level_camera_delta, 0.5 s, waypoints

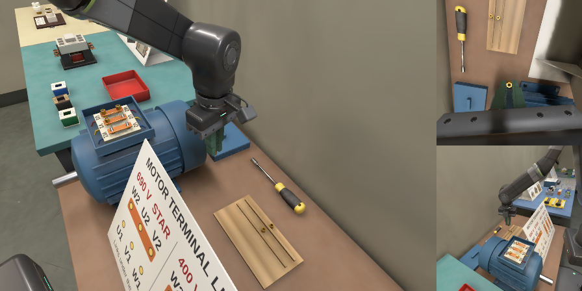R -4 409 411, 1 100 0, -70 0 -71, 9. Base. Camera 629, 1 70 71, 100 -1 0

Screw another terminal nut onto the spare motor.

R424431535500399501491 B500500500
